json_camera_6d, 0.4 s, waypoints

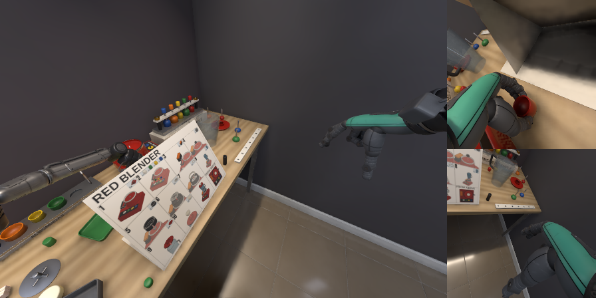R 293 19 363, 0 78 62, -26 -60 75, 96, tips 15 -12 123, 23 106 124, 6 106 125, -10 40 66, -21 39 60. L -292 136 693, 1 77 63, -87 32 -37, 35, tips 15 -22 124, 23 -72 125, 6 -72 125, -10 -40 62, -21 -40 56. Base. Head 0 36. Camera 573, 0 -78 -63
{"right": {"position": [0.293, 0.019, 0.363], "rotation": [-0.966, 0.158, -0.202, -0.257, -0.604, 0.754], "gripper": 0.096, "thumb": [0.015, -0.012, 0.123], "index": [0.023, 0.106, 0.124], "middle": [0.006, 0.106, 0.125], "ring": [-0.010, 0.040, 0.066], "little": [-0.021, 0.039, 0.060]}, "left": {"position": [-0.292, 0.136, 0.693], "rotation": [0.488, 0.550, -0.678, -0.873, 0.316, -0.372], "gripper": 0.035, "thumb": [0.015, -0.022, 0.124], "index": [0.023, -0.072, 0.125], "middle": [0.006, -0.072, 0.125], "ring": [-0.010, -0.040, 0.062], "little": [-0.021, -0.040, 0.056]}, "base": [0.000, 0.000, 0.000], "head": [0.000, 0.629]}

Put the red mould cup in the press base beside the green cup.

{"right": {"position": [0.292, 0.019, 0.362], "rotation": [-0.968, 0.154, -0.198, -0.251, -0.606, 0.755], "gripper": 0.096, "thumb": [0.015, -0.012, 0.123], "index": [0.023, 0.106, 0.124], "middle": [0.006, 0.106, 0.125], "ring": [-0.010, 0.040, 0.066], "little": [-0.021, 0.039, 0.060]}, "left": {"position": [-0.292, 0.103, 0.665], "rotation": [0.497, 0.547, -0.674, -0.868, 0.321, -0.380], "gripper": 0.021, "thumb": [0.015, -0.032, 0.122], "index": [0.023, -0.066, 0.124], "middle": [0.006, -0.066, 0.124], "ring": [-0.010, -0.041, 0.057], "little": [-0.021, -0.040, 0.053]}, "base": [0.000, 0.000, 0.001], "head": [-0.003, 0.626]}
